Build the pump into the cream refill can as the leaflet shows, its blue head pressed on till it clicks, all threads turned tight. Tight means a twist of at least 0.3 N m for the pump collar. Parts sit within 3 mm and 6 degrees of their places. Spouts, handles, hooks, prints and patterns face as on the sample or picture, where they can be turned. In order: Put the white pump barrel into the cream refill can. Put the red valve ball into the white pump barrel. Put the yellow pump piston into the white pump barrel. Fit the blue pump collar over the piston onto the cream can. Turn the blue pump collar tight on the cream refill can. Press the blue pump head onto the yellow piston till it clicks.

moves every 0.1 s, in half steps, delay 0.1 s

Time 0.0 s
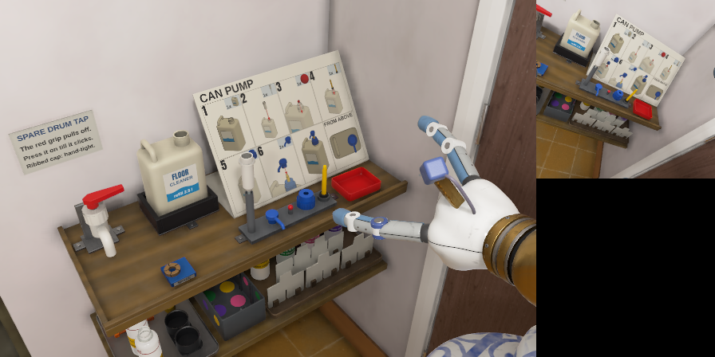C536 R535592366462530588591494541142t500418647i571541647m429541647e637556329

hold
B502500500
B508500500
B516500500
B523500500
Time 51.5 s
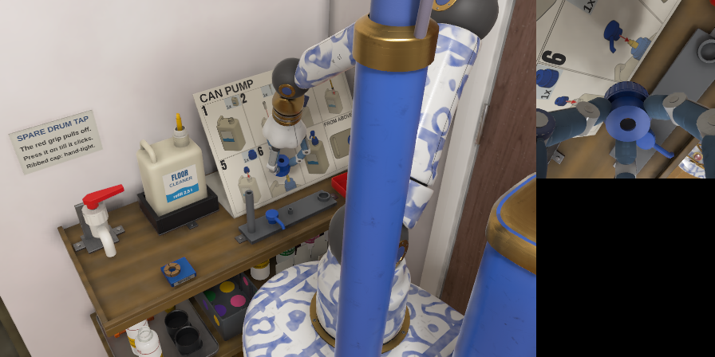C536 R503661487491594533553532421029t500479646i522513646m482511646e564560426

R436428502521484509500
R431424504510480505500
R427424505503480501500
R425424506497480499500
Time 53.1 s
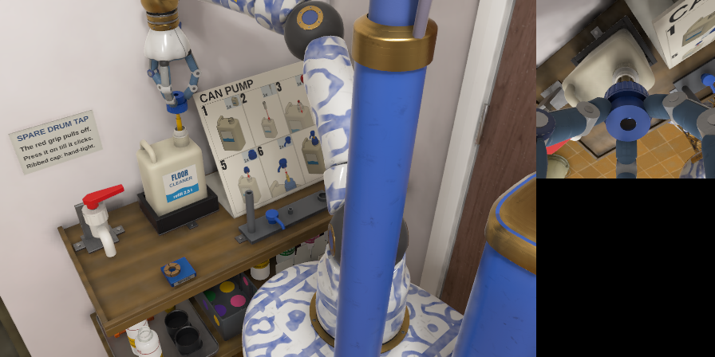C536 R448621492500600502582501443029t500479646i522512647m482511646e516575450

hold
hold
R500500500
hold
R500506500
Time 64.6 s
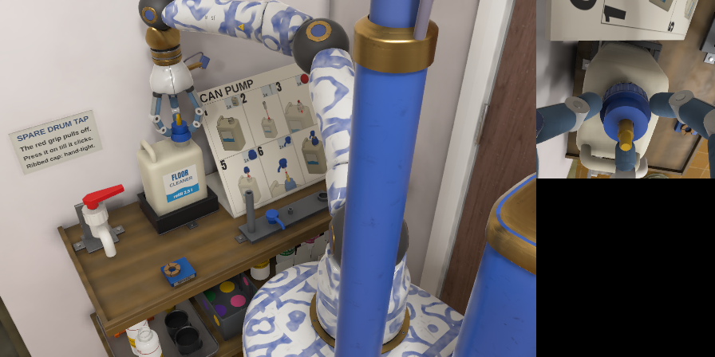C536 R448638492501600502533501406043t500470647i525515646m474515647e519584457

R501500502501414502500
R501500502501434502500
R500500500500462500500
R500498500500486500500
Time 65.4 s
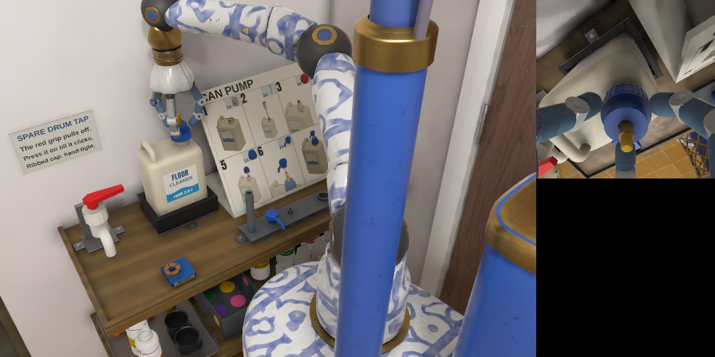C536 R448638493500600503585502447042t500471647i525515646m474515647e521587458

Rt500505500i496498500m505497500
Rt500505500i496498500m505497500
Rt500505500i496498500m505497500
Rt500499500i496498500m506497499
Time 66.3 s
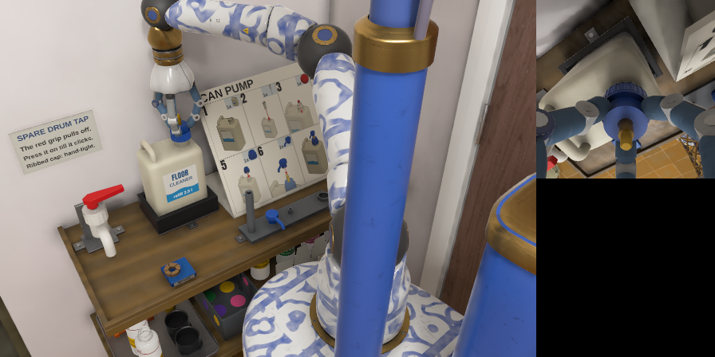C536 R448638492500600502585501447028t500478647i520511646m481511647e521587458

hold
R501500502500526500500
R501502502500554500500
R501502502501576497500
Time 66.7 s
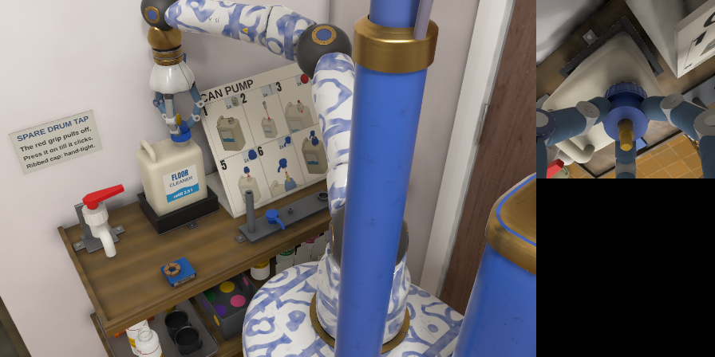C536 R448638492500600502578501437028t500478646i520512646m481511647e521587458

R501502502501590497500
R501502502501598497500
R501502502501600497500e493480488
R501502502501598497500
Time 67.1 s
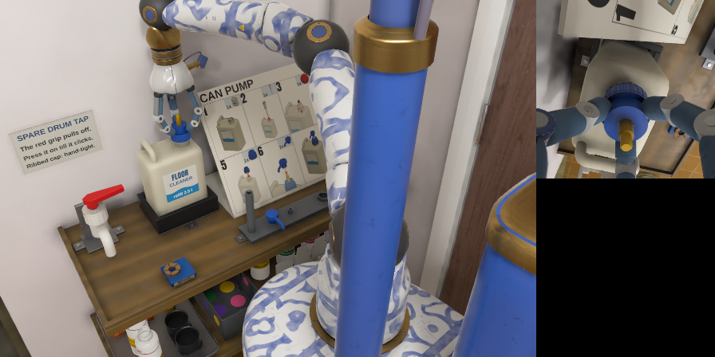C536 R448638493501600501532501405028t500479646i520512646m481511647e519585457

R503502501501598497500
R503502501500600496500
R503502501500600496500
R503502501500600496500t500519491i475485485m526486485e489482487
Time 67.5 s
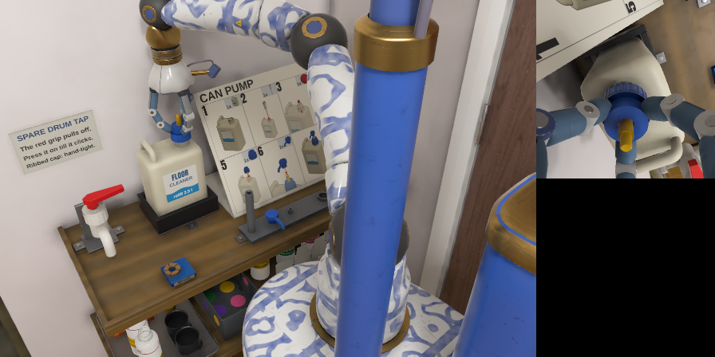C536 R448638493501600500454501411028t500479646i520512647m481511647e518581455

R503502501500600496500
R504502500500598496500
R504502500499596496500
R504502499499586496500
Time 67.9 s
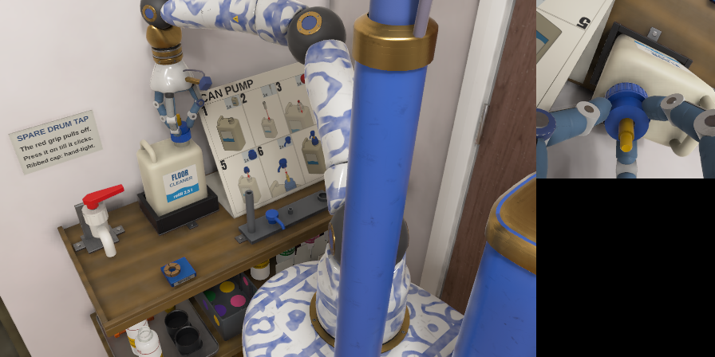C536 R448638493501600500407501464028t500479646i520512647m481512647e517578452

R504504499499568496500t500514494i480488489m520489490e489490489
R502502499499540496500t500505498i493496497m507496497
R502502499t500499500i501500500m499500500
Rt500499500i501501500
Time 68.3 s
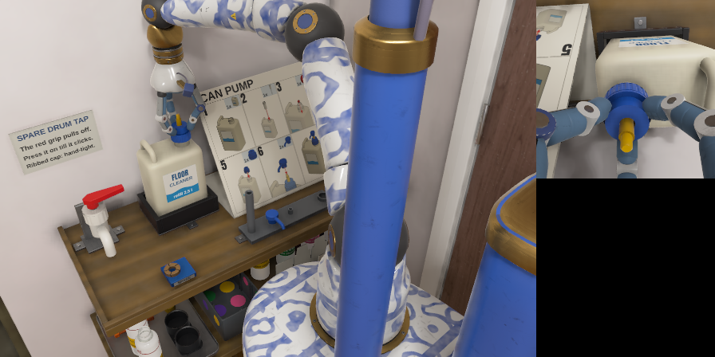C536 R448638493501600499400501503028t500479646i520512647m482512647e516576450

Rt500498500i501501500m498501500
Rt500498500i502501500m497501501
Rt500498500
Rm496500501
R500502500500496500500t500498500m495500501
R500502500500474500500t500495500i503501500m491502500
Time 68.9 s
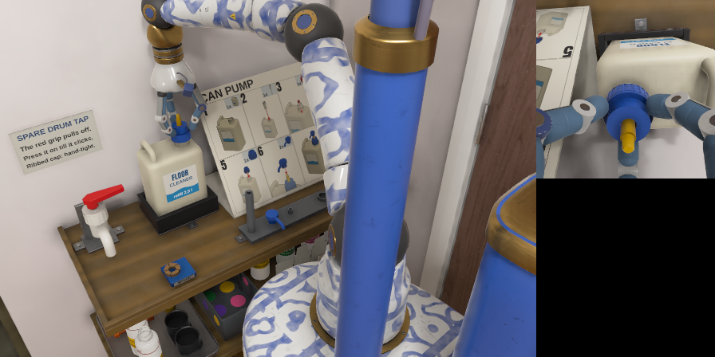C536 R449638493501600498400501504034t500476647i523514647m480514647e516576450

R499502498498448501500
R499500498499424503500i502501499m497501499
R500500500501410502500m501500500e506510509
R500498500501404502500
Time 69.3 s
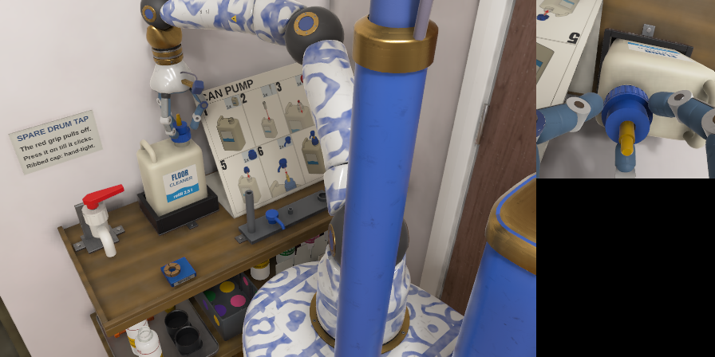C536 R449639493502600498405501470044t500471647i525515647m472516647e516578452

R497498499501402502500
R499500498499402503500
R500500500499400503500e508510510
R500500500501402502500
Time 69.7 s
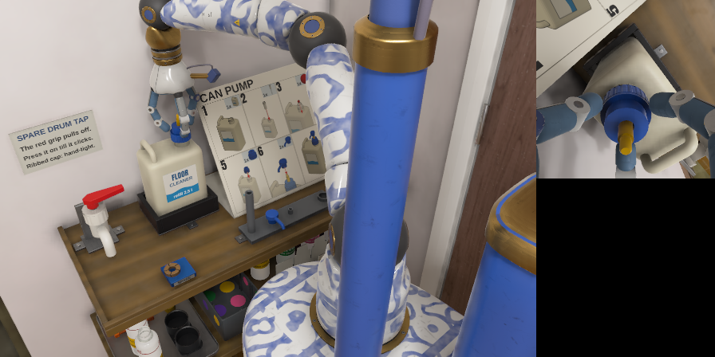C536 R448639493502600500440501420043t500471647i526515646m474515647e518581454

R500500500501402502500
R499500498501402502500
R500500500501402502500
R502500499501402502500
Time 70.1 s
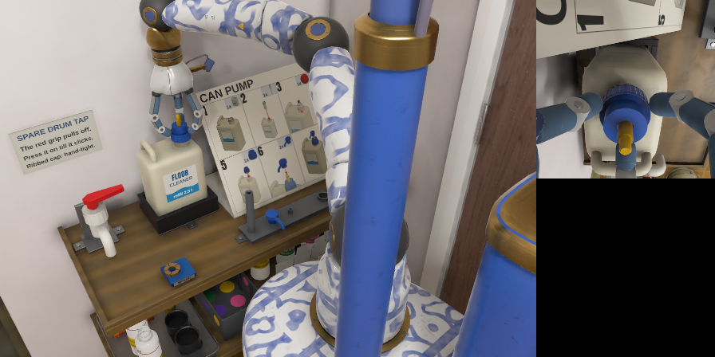C536 R448639493502600502517501401043t500471647i526515646m474515647e519584456

R502500499499406503500e507510506
R499500498501416502500
R499498498501434502500
R500500500500462500500
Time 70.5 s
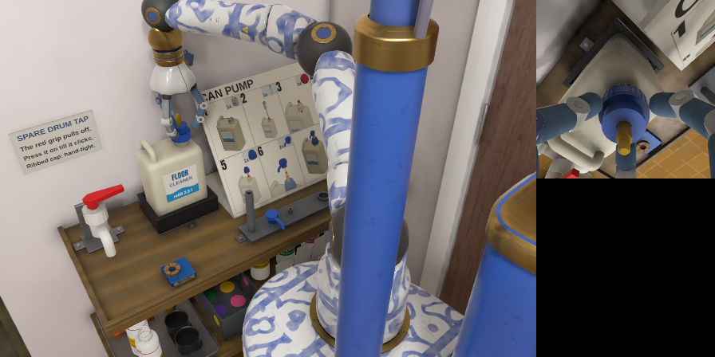C536 R448639493500600502575502434043t500471647i526515646m474515647e521586458

R501500502500486500500
hold
Rt500503500i498499500m503498500
Rt500505500i496498500m505497500
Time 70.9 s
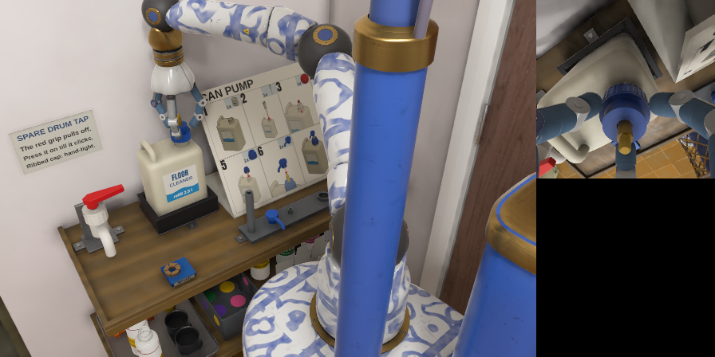C536 R448639493500600503585501448043t500471647i526515646m474515647e521587459

Rt500505500
Rt500505500i496498500m505497499
Rt500505500i496497500m505497499
Rt500501500m501499500
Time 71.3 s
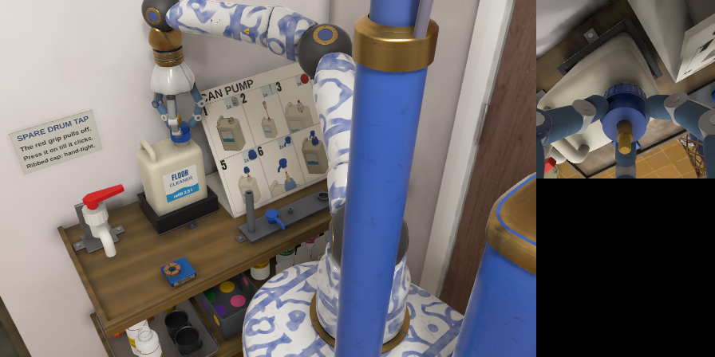C536 R448639493500600502585502447033t500476647i521513646m479512647e521587458

R500500500i496497501
Rt500503499i499499500m502499499
Rt500511496i491495495m511493495
Rt500518492i482490489m520488489
Rt500516493i483490490m519489490
Ri484490491m518489491
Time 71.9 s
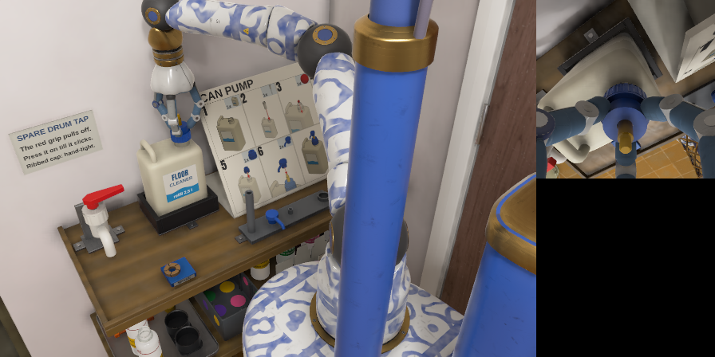C536 R448639493500600502585501447028t500478647i519511646m480511646e521587458

Rm518490491
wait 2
R500500500500526500500t500521490i476486485m525486485
R500500500500554500500t500524488i473484482m529483482
R500500500501578497500i472483481m529483481
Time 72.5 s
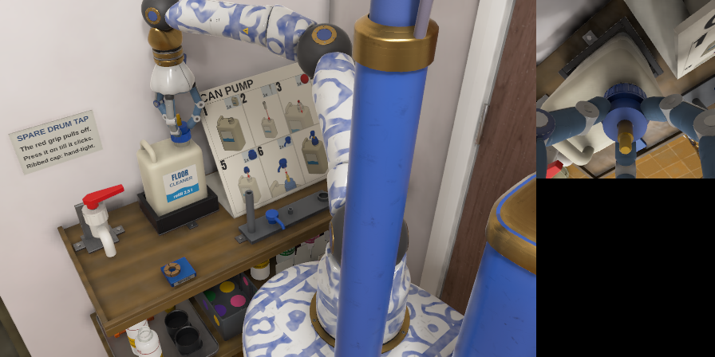C536 R448639493500600502578501437028t500478646i519511646m480511646e521587458

R502500499501590497500
R502500499501596497500t500527485i469481477m533481477
R502500499501598497500t500530483i465479473m536480473
R502500499501600497500t500532480i463478469m539478469
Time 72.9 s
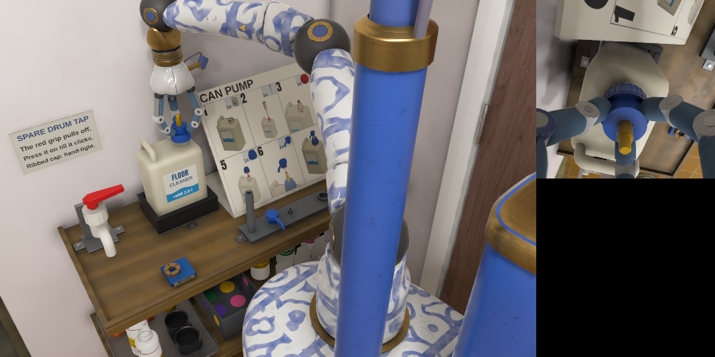C536 R448639493501600502532501405028t500478646i519511646m480511646e520584457

R502502499501598497500i463478468m539478468e490480487
R502502499500598496500
R502502499500600496500m539478469
R501502497500600496500
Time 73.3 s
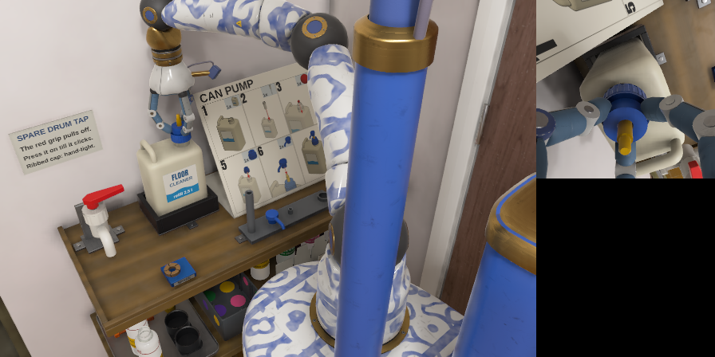C536 R448639493501600500454501411028t500479646i519512646m480512646e518581455

R501502497500598496500
R501502497498598494500e486484486
R501502497498596494500
R501502497498584494500
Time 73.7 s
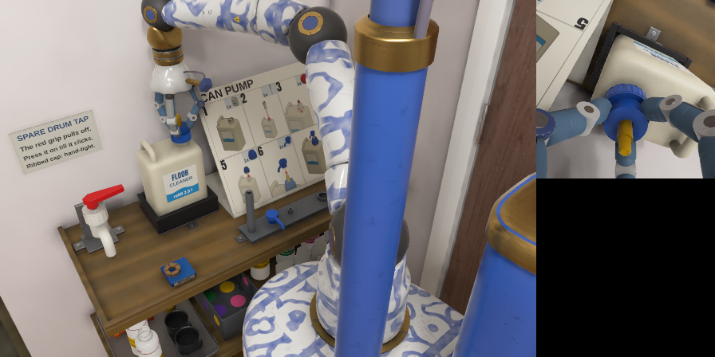C536 R448639493500600499407500464028t500479646i519512646m480512646e517578452

R501502497498568494500i463478469m538478469
R501502497499540496500t500524487i471482479m531482479
Rt500508496i489492493m513492493
R501502497497502497500t500496500i503501500m499501500
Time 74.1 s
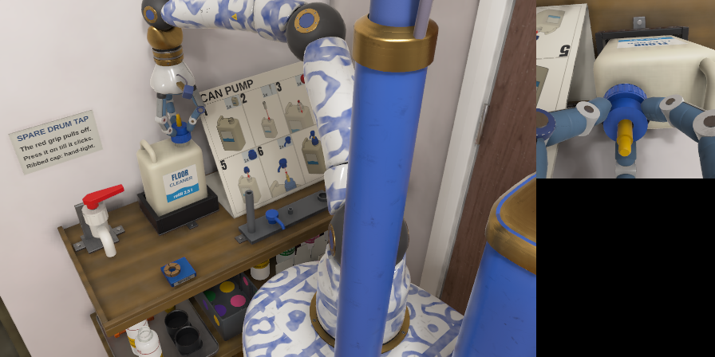C536 R448639493500600500400500504028t500479646i519512646m480512646e517576450

Rt500494500i505502500m496502500
Rt500494501i505502501m496502501
R502502499497494499500i505502500m495502501
R500502500500468500500t500497500i504502500m494503501
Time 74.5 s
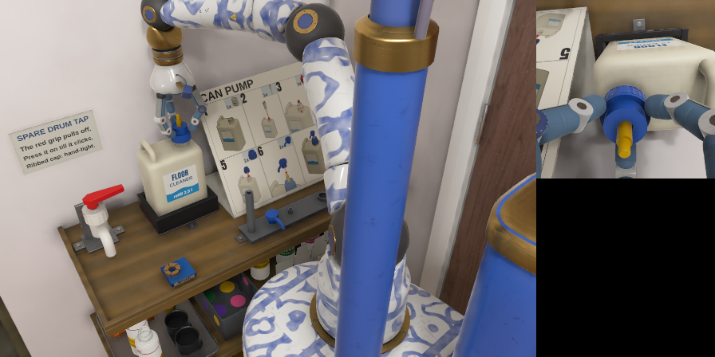C536 R448639492501600498400501504037t500473647i523513647m478513646e516576450

R500502500500440500500i502501500m494503501
R500500500500414500500e501510508
R500498500499396503500m500501500
R500498500499390503500m502499500
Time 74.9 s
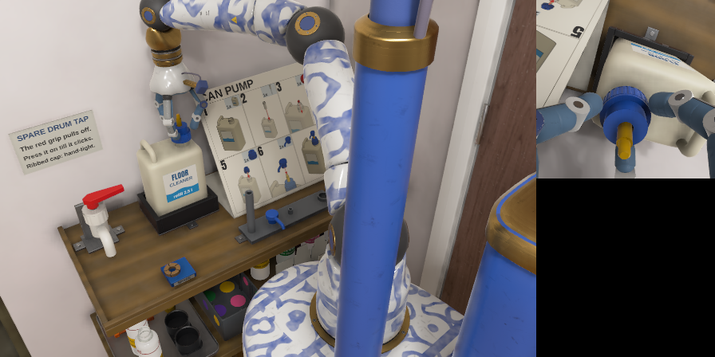C536 R448639492502600499409502458044t500471646i525515647m472516647e516578452

R500500500501388502500
R500500500501388502500e506514510
R500500500499388503500
R500498500499388503500
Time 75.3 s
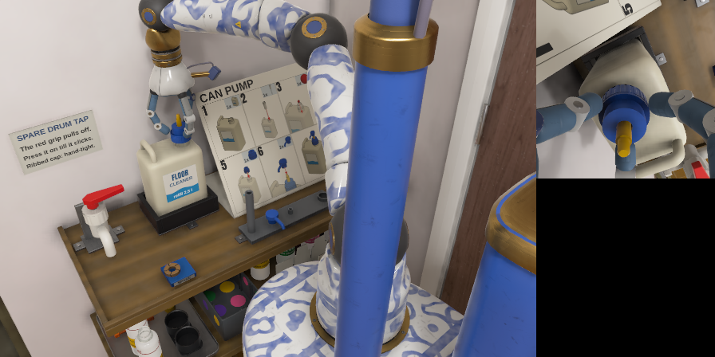C536 R448639492502600501469502405043t500471646i525515647m474515647e518581455

R500500500501388502500
R500500500501388502500e510514509
R500500500501390502500
R500498500501406502500
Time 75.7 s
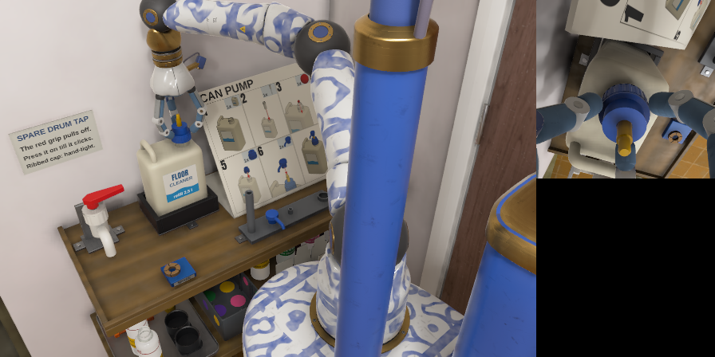C536 R448639492501600502548501412043t500471646i525515647m474515647e520585457

R500500500501424502500
R500500500499454503500
hold
R500500500500498500500
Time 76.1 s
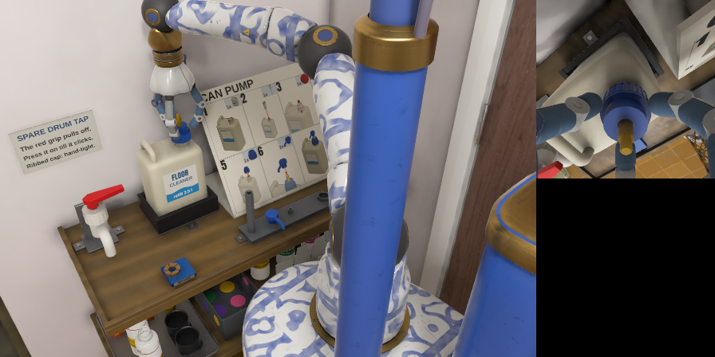C536 R448639492500600502582502443043t500471646i525515647m474515647e521588459

Rt500502500i497499500m503499500
Rt500504500i496497500m505497500
Rt500504500i496497500
Rt500504500i496497500m505497500
